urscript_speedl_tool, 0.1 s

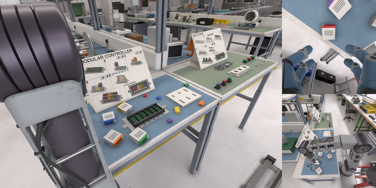R -364 343 436, -6 97 -25, 97 0 -25, 72, tips 18 -44 147, 18 44 146, -18 44 146, -18 -44 146. Base. Camera 520, -2 55 83, 100 4 0

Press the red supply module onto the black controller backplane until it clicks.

speedl(in_tool([0.023, 0.001, 0.092, 0.00, 0.00, 0.00]), a=5)
rq_move(110)
set_thumb([0.000, 0.000, 0.000])
set_index([0.000, 0.000, 0.000])
set_middle([0.000, 0.000, 0.000])
set_ring([0.000, 0.000, 0.000])
set_base([0.000, 0.000, 0.00])
